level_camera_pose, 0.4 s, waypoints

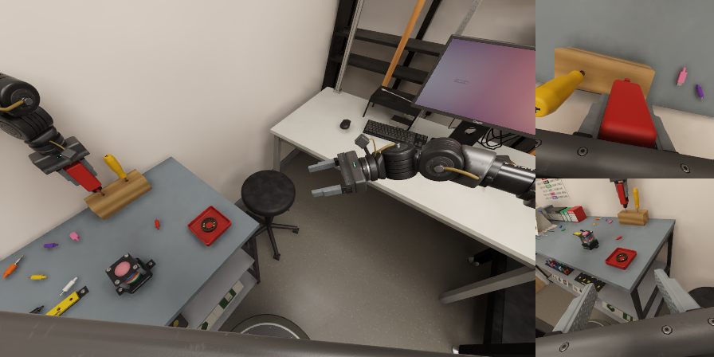R 131 434 361, -92 38 3, 3 0 100, 78. L -586 492 424, -1 100 0, -64 0 -77, 42. Base. Camera 1522, 0 76 65, 100 0 0
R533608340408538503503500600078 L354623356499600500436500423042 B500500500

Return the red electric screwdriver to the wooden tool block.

L354623356499600501436500423062
